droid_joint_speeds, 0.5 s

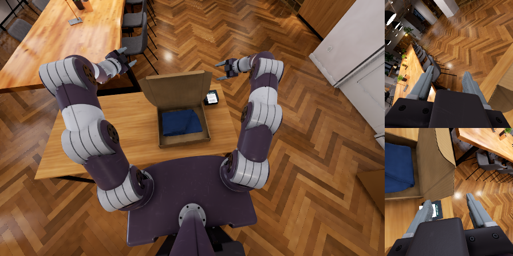R joints 23 58 10 57 -118 -55 15, 670 -270 410, 51 57 -64, 78 1 62, 70. L joints 15 42 13 79 -61 -40 -12, 722 229 533, 89 -35 -29, -44 -46 -77, 60. Torso joints 952. Base. Camera 8 -10 1008, 45 -6 -89, -14 -99 0

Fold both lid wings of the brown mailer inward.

[0.00, 0.03, -0.13, 0.10, 0.00, 0.00, 0.00, 0.25, 0.21, 0.28, -0.09, -0.28, -1.22, -0.30, 0.56, 0.36, -0.011, 0.000, 0.000, 0.000]
